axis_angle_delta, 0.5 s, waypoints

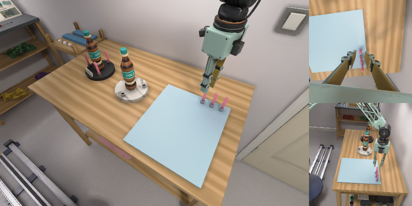R 875 -229 128, 0 0 -100, 97 -25 0, 38. Camera 365 -294 567, 53 36 -76, 53 -85 -3

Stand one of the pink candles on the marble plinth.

position: 0.0 0.0 -3.8; rotation: -0.65 -0.69 -0.31 0.3; gripper: 2.6
